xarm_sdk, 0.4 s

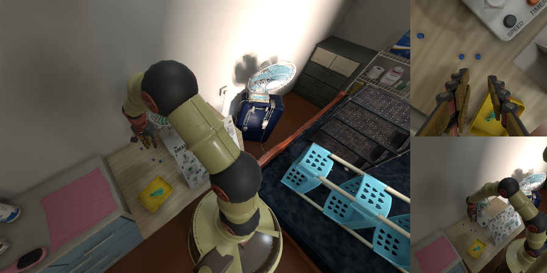R 589 73 216, 0 -1 -100, -76 -65 1, 28. Base. Camera 34 147 965, 45 -37 -81, -64 -77 0
arm.set_servo_cartesian([589.5, 72.6, 216.2, 179.7, -0.3, -49.8])
arm.set_gripper_position(178)
base.move(0.0, 0.0, 0.0)

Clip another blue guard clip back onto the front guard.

arm.set_servo_cartesian([591.2, 72.3, 95.9, 180.0, 0.1, -40.1])
base.move(0.1, 0.0, 0.0)
